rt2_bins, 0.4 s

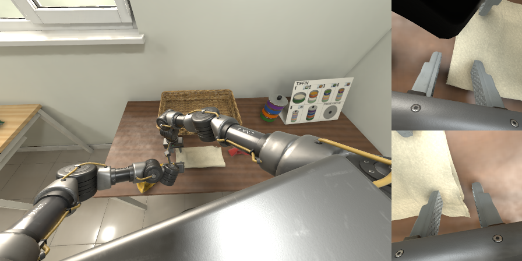R 541 -38 18, -2 -5 -100, 27 96 -6, 40. L 455 -17 21, 54 -20 -82, -27 -96 5, 40. Base. Camera 120 -24 785, 56 -19 -81, -32 -95 0

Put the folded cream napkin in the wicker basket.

0 128 128 125 128 128 128 163 129 128 126 128 128 128 163 128 128 128
